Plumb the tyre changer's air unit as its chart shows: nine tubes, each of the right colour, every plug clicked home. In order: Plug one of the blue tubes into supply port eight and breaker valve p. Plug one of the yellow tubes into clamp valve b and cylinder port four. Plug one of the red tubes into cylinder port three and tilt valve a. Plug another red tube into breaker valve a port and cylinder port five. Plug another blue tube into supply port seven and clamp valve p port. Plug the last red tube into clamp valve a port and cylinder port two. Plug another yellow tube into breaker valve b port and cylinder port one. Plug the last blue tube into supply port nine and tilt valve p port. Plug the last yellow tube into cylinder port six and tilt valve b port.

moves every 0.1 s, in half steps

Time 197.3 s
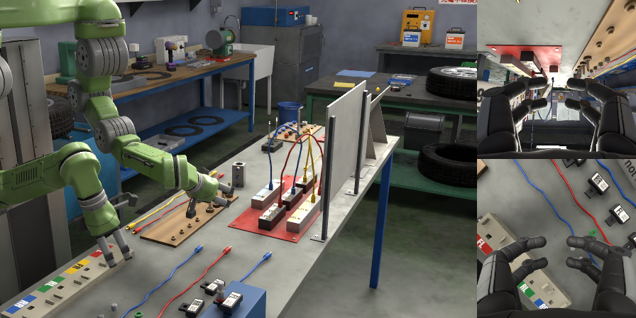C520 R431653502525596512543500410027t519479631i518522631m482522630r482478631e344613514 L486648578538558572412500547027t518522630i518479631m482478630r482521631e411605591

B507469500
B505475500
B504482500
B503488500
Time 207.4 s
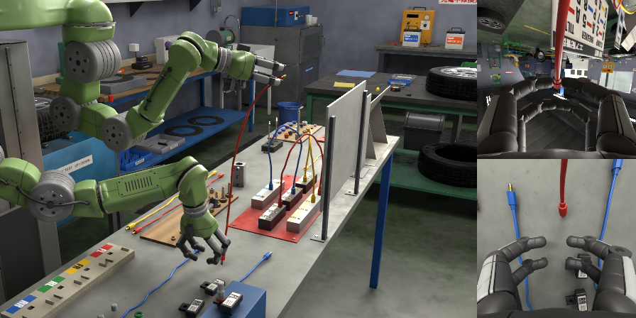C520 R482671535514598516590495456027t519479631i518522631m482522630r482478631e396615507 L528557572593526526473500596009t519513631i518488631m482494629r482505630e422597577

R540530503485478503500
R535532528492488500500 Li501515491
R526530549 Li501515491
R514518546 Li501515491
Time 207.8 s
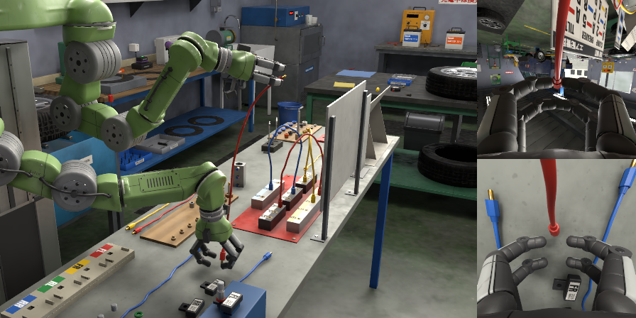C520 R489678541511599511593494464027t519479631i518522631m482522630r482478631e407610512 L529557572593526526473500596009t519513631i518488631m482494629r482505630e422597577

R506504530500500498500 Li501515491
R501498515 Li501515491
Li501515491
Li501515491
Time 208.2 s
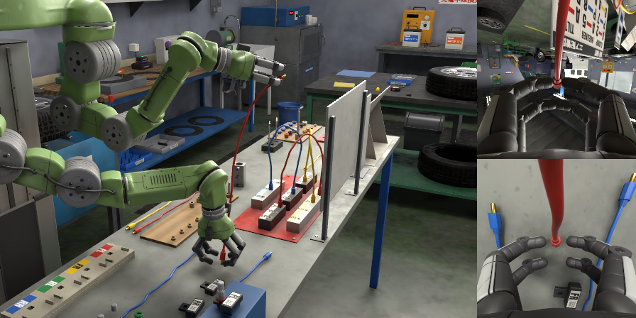C520 R490678544511599511593494464027t519479631i518522631m482522630r482478631e409609514 L528557572593526526473500596009t519513631i518488631m482494629r482505630e422597577

Li502515491
Li502515491
Li502515491
R497498497 Li502515491
R495498495 Li502515491
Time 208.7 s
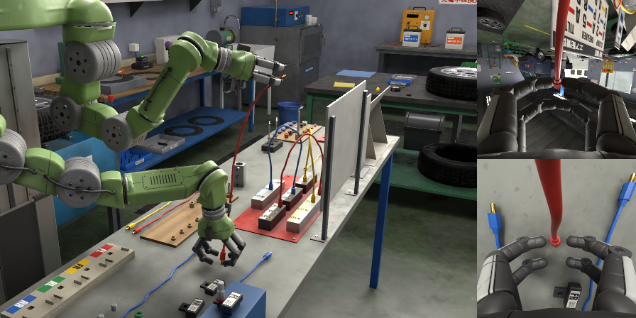C520 R490678544511599512593494464027t519479631i518522631m482522630r482478631e409609514 L529557573593526526473500596009t519513631i518488631m482494629r482505630e422597577

Li502515491
Li502515491
Li502515491
Li502515491
R498500502 Li502515491
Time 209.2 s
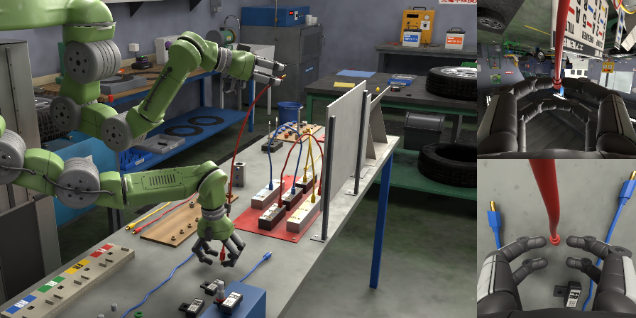C520 R490678543511599512593494464027t519479631i518522631m482522630r482478631e409609513 L529557572593526526473500596009t519513631i518488631m482494629r482505630e422597577

Li502515491
R496500501 Li502515491
R496498501 Li502515491
Li502515490
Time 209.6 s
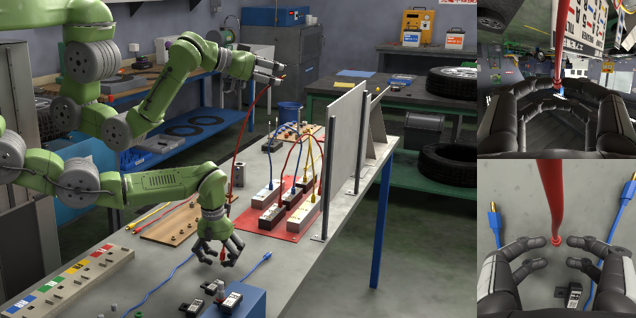C520 R490679544511599512593494464027t519479631i518522631m482522630r482478631e409609513 L529557572593526526473500596009t519513631i518488631m482494629r482505630e422597577

L496498499i502515490
Li502515491
Rt500504500i500495500m500495500r500505500 Li502515491
Li502515491
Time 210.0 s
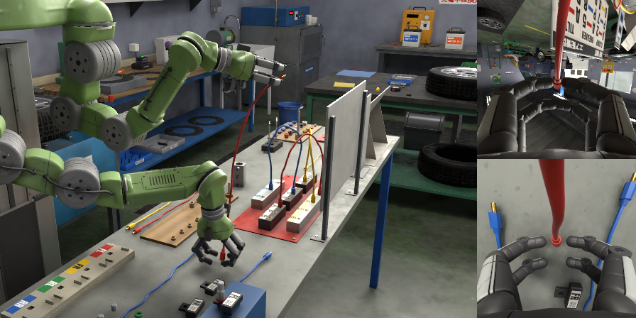C520 R490678544511599512593494464027t519479630i518522631m482522630r482478631e409609514 L529557572593526526473500596009t519513631i518488631m482494629r482505630e422597577

Rt500504500i500495500r500505500 Li502515491
Rt500503500i500495500m500495500r500505500 Li502515491
Ri500495500m500495500r500505500 Li502515491
Rt500503500i500495500r500505500 Li502515491
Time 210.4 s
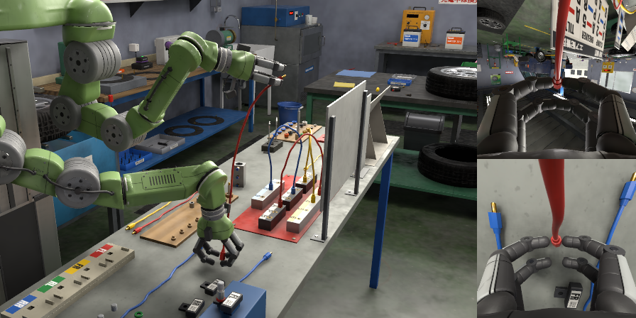C520 R490678544511599512593494464015t519484631i518515631m482515630r482485631e409609514 L529557572593526526473500596009t519513631i518488631m482494629r482505630e422597577

Rt500503500i500495500m500495500r500505500 Li502515491
Rt500499500i500499500m500495500r500505500 Li502515491
Rr500505500 Li502515491
Ri500501499m500495500r500505500 Li503515491
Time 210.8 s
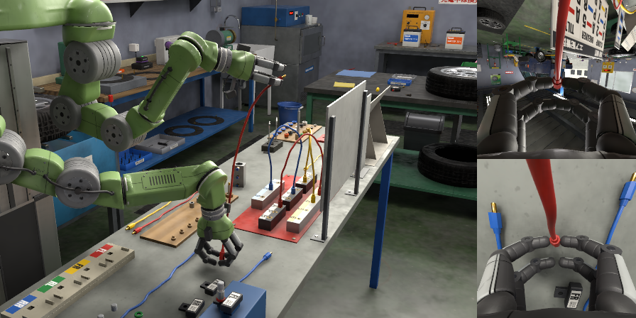C520 R490678544511599512593494464013t519484631i518513631m482510630r482491631e409609514 L529557572593526526473500596009t519513631i518488631m482494629r482505630e422597577

Rm500495501r500505500 Li503515491
Rm500495500 Li503515491
Rt500505498i500494497m500496497r500505497 Li503515491
Rt500513493i500482490m500485488r500516488 Li503515491
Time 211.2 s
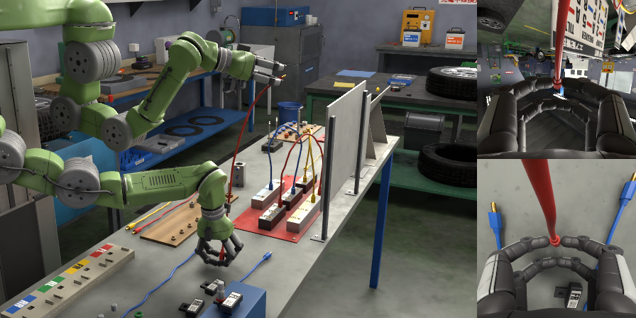C520 R490678544511599512593494464014t519484630i518513630m482507631r482494631e409609514 L529557572593526526473500596009t519513631i518488631m482494629r482505630e422597577

Rt500520488i500473481m500476479r500525478 Li503515491
Rt500520487i500472479m500474478r500527477 Li503515491
Ri500471478 Li503515491
Li503515491
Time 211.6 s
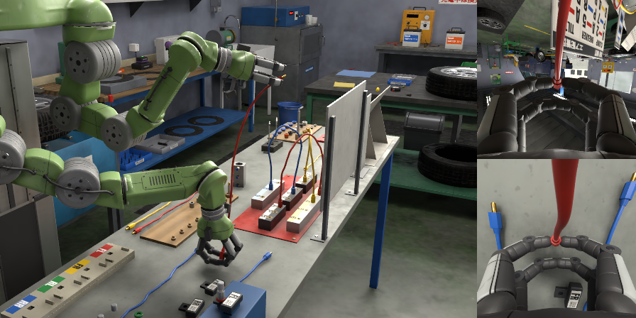C520 R490678544511599512593494464009t519487630i518512630m482506629r482495629e409609514 L529557572593526526473500596009t519513631i518488631m482494629r482505630e422597577

Rt499518488i500472479m500475481r500525480 Li503515491
Rt499515491i500476484m500480486r500521485 Li503515491
Rt499511493i500481488m500484490r500516489 Li503515491
Rt499510494i500484490m500487492r500513491 Li503515491
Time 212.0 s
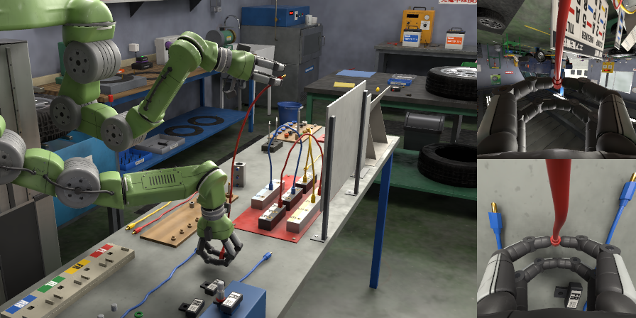C520 R490678544511599512593493464009t519487630i518512631m482506629r482496630e409609514 L529557573593526526473500596009t519513631i518488631m482494629r482505630e422597577

Rr500513492 Li503515491
Li503515491
Rr500514491 Li503515491
Li503515491
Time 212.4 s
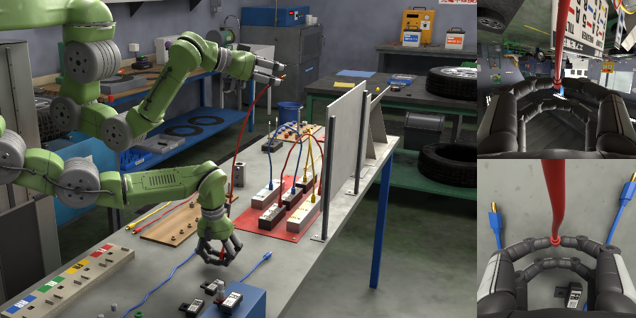C520 R490678544511599512593494464009t518487630i518512631m482506629r482495630e409609514 L529557572593526526473500596009t519513631i518488631m482494629r482505630e422597577

Rt501511494i500482489m500485491r500515490 Li503515491
R498490498i500481488m500485490r500516489 L497506497499496506500i503515491
R497478497t500512493m500484489 L499516494495490511500i503515491
R496464491500504500500i500480487r500517488 L503530488494484517500i503515491
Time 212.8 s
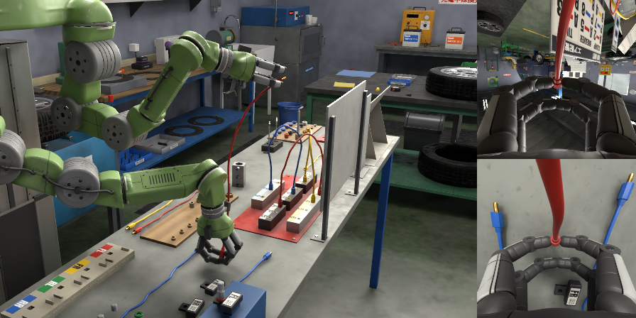C520 R490676544511599512593493464009t519487631i518512631m482506629r482495630e408609513 L529559572591530529469501595009t519513631i518488631m482494629r482505630e423596576

R494456482500506500500m500483489 L504540482491478523500i503515491
R490456471500508500500t500514491i500477484m500481486r500520485 L504544482490476526500t499490494i503516490m500513492r500487491
R487460464500512500500t501516489i500475481m500478483r500522482 L504544482488474528500t499488492i503519487m500516489r500484488
R487466458500514500500t501518488i500473478m500476481r500524480 L503546484486474526500t500486491i503522485m500519487r500481486
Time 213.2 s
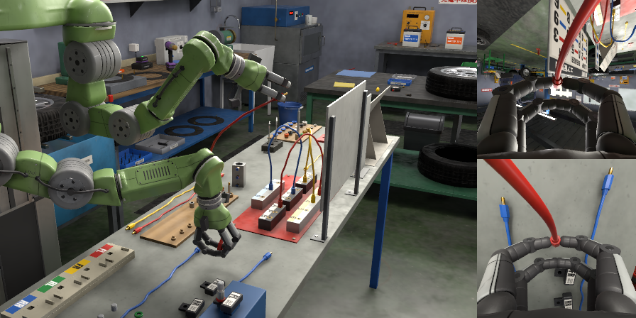C520 R488668538513599511591493458009t518487630i518512631m482506629r482496630e405609511 L530569569578548541453500588009t518513631i518488631m482494629r482505630e430590571

R487470456502514502500t500520486i500471475m500474478r500526477 L503546484484474525500t500484489i503524482m500521484r500479483
R486474454502516502500 L501546486484476525500t501482487i503527479m500523481r500477480
R486476454500516502500 L501546486482476525500t500481486i503529477m500525479r500475478
R484478451500516502500 L503546486481474522500i503529477
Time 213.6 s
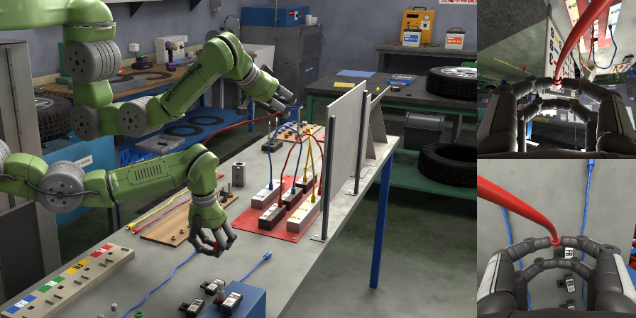C520 R486662528513599510585494448009t518487630i518512631m482506629r482496630e402609507 L531580566559566547438500578009t518513630i518488631m482495629r482505629e438583567

R484480451500516500500 L503546486481474522500i503529477
R485482449500516500500 L501548486479476522500i503529477
R485482449502516502500 L499546485477476519500i503529477
R484482451502518502500 L499548485478474518500i502529477
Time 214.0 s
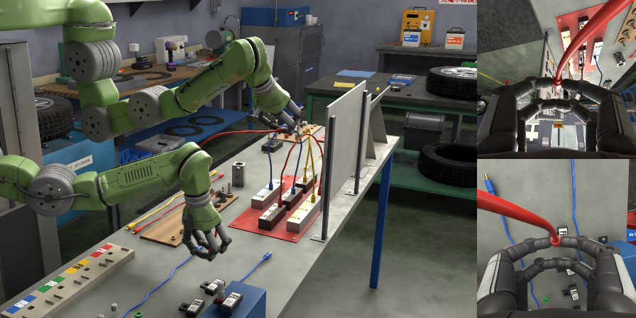C520 R483659519514599509579495439009t518487630i518512631m482506629r482496630e398609503 L531590564541579546425500567009t517513630i518488631m482495629r482505629e445576565

R484482451500518500500 L501548486478474518500i502529477
R485482449500516500500 L499548485476474517500i502529476
R485482449500516502500 L497546485474476515500i502529476
R484482451500516502500 L495546485475476513500i502529476
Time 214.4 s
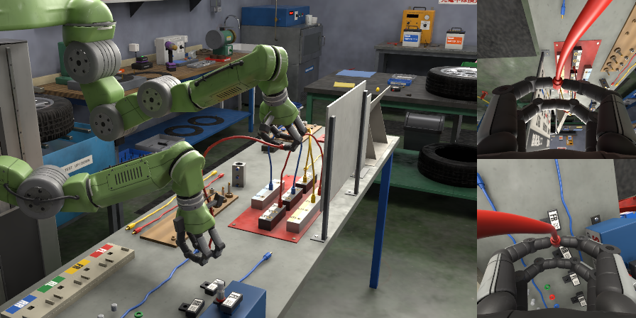C520 R481655508515599509571495430009t518487630i518512631m482506629r482496630e395609499 L531601560522590538414500551009t517513630i518488631m482495629r482505629e451570565

R484482451500516500500 L491544484473474512500i502529476
R487484450500516500500 L485544482473472510500i502529476
R487484450500516500500 L482542482474472508500i502529476
R487482448500516500500 L478540481474472506500i502529476
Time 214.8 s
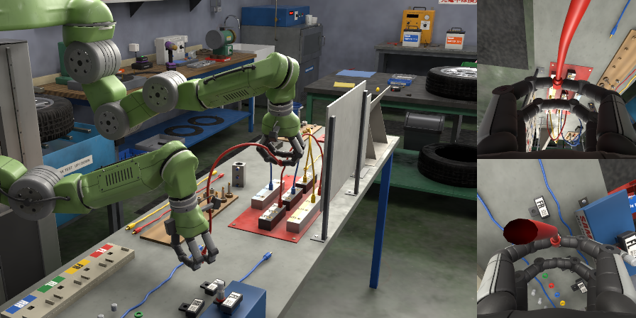C520 R478652498515599507562496422009t518487630i518512631m482506629r482496630e393608496 L529611556508597523406500533009t517513630i518488631m482495629r482505629e453568568

R487482448502516500500 L473538482474472506500t502481487i502528477m500524480r500475479
R489484450502516502500 L467536480476472505500t502485490i502524482m500520485r500480484
R489484448500514502500 L462534477477470503500t501489493i502519487m500515490r500485489
R491484449500514500500 L454532475477468503500t500491494i502515490m500512492r500488492
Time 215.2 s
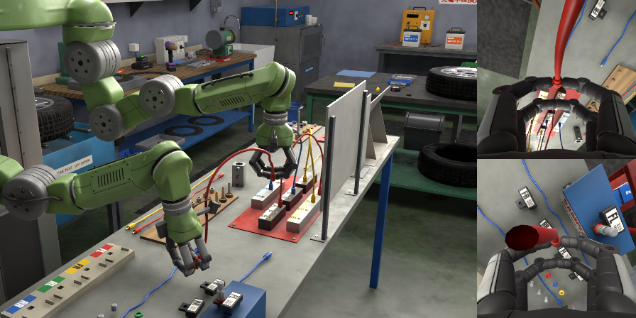C520 R476648485515599506552497414009t518487630i518512631m482506629r482496630e392606492 L523621551501600504400500509009t519513631i518488631m482495629r482505629e449571571

R491484449500516500500 L446528474477468501500i502516490
R489486448500516500500t501519487i499470475 L439524472480468500500t500489493i502518488m500514490r500485490
R491484449500514500500 L430522472482466500500t500487492i502521486m500517488r500482487
R491484449500514500500i499470474 L423520470484466498500t500485490i502523483m500520485r500480484
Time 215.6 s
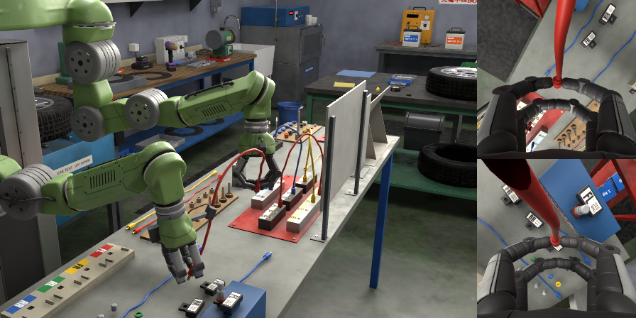C520 R474645474516599505542498409009t519487631i518512631m482506629r482496630e392604489 L511626544502599489401501484009t518513631i518488631m482495629r482505630e438583574

R493486447500514500500i499470474 L421518470484466498500t500483489i502526481m500522483r500478482
R493486447500514500500i499470474 L419516468484466497500t500481487i501528478m500524480r500476479
R493486449500514500500i499470474 L419516468486466497500t501481486i501529477m500525479r500474478
R493486449500514498500i499470474 L421518468487466495500i501529476
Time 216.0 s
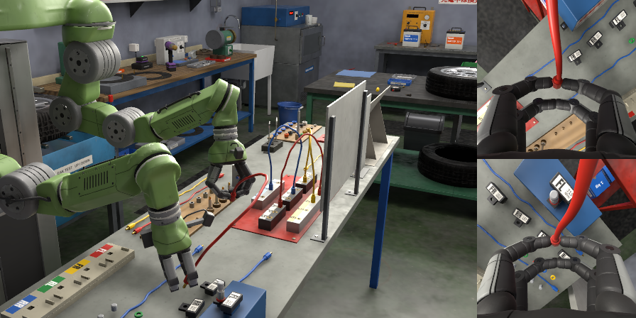C520 R473642463516599504532499405009t519487631i518512631m482506629r482496630e393602485 L494630537510597479409501460009t518513631i518488631m482495629r482505629e421596578

R493486447500514498500i499470474 L421518468485466495500i501529476
R493486449500514500500i499470474 L421516468485466493500i501529477
R495486450500514500500i499470474 L421516468487466493500t498480486i501528477
R495486450500514500500i499470474 L421518468488466491500i502528477
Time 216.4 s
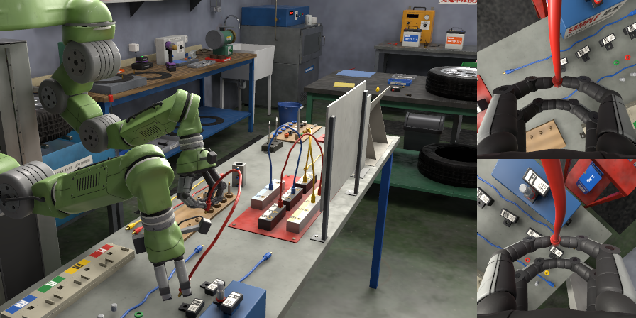C520 R472640452517599504522500403009t519487631i518512631m482506629r482496630e394600481 L478634530522594474422500437009t520513631i518488631m482495629r482505629e403602585

R495486450500514500500i499470474 L423516468488466491500i502528477
R495488458500510500500i499470474 L436512473490472492500i502529477
R497490469498508500500i499470474 L453510481494478492500i502529476
R498494483i499470474 L474506490495488497500i502529476
